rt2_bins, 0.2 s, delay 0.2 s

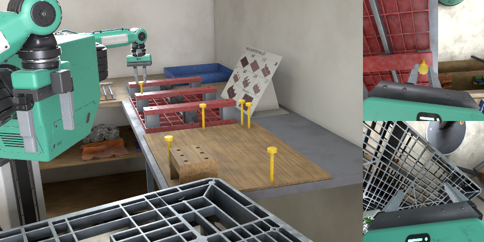R 326 -386 337, 0 0 -100, 0 100 0, 110. L -4 842 164, 1 0 -100, -97 -26 -1, 25. Base. Camera 768 -1018 576, -28 91 -29, 96 29 -4

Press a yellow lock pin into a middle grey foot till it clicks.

0 128 129 128 128 128 128 0 128 129 116 128 128 128 255 128 128 128
